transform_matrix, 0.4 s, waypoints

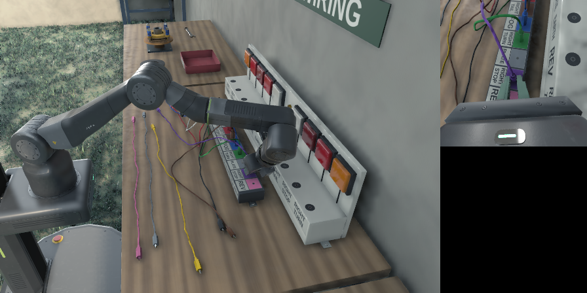R 692 -195 839, -15 56 -81, 97 25 0, 13. Base. Camera 407 -982 1520, 19 79 -58, 97 -23 0
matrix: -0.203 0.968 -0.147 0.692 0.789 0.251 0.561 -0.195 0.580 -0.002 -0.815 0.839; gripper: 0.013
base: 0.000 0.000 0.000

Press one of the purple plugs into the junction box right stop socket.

matrix: -0.203 0.968 -0.148 0.691 0.789 0.251 0.561 -0.196 0.580 -0.002 -0.814 0.842; gripper: 0.024
